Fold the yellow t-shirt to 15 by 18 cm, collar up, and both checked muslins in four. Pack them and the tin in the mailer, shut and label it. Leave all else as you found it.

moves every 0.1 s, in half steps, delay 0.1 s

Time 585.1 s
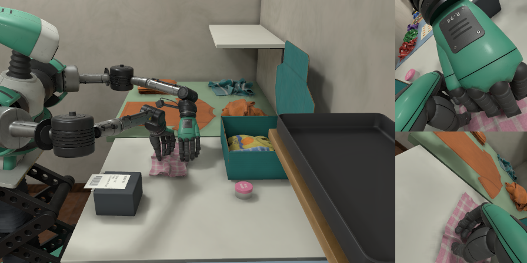C523 R471647546507600501508499600014t515532625i521560626m504560626r488559622l472563609e432583448 L492647546500600500497500600019t515471625i521437625m504437625r488438622l472437609e427594617

Rt500507500i500493500m500495500r500494500l500495500 Lt500494500i500506500m500504501r500506500l501505500
Rm500496500l500495500 Li500506500m500504500r500506500l500505500
Rt501506499i500493499m500496500r500495500l500495500 Lt500495500i500507500m500505500r500506500l500505500
Rt501510499i500492498m500495500r500495500l500495500 Lt500493499i500508499m500506499r500506500l500505500
Rt501505499m500495500l500495500 Lt500492499i500508499m500505500r500506500l500505500
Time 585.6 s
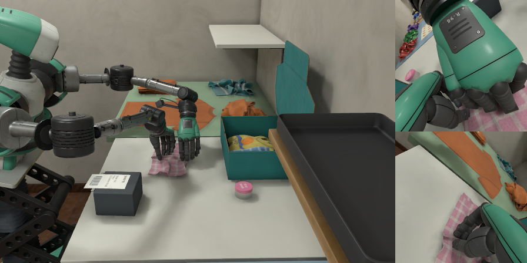C523 R471647546507600501508499600003t514536626i521554627m504554626r488551622l472555609e432583448 L492647545500600500497500600007t515465625i521443626m504442625r487447622l472445609e427594617

Ri500497499m500494500l501495500 Li500508498m500505500l500505500
Rt501507498i500496499m500498499 Lt500493500m500505500
Rt502522492i499489496m500496497 Lt500497499m500506499
Rt504537484i498482492m500492495 Lm500507499
Rt506545476i497477489m501489494 Lt502482493i498509497m500506497
